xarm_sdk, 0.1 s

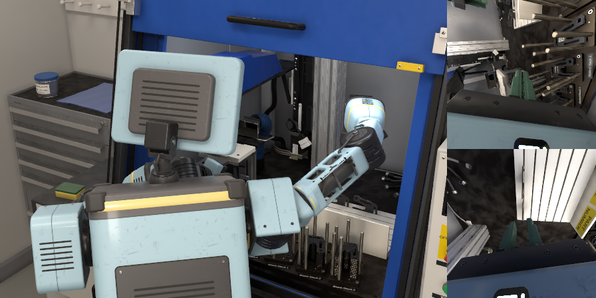R 536 -616 190, 16 3 -99, -87 47 -13, 22. L 412 -193 216, 59 -62 -51, -18 52 -84, 2. Base. Camera -1259 38 1083, 91 -12 -41, -14 -99 -2
right.set_servo_cartesian([536.2, -615.8, 189.9, -172.5, 5.8, -117.7])
right.set_gripper_position(174)
left.set_servo_cartesian([412.2, -192.9, 215.7, -121.6, 11.1, -143.5])
left.set_gripper_position(17)
base.move(0.0, 0.0, 0.0)

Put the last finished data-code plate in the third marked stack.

right.set_servo_cartesian([512.4, -658.4, 163.1, -177.3, 0.7, -130.5])
left.set_servo_cartesian([411.4, -192.5, 211.8, -122.3, 11.9, -143.9])
left.set_gripper_position(0)
base.move(0.1, 0.0, 0.0)
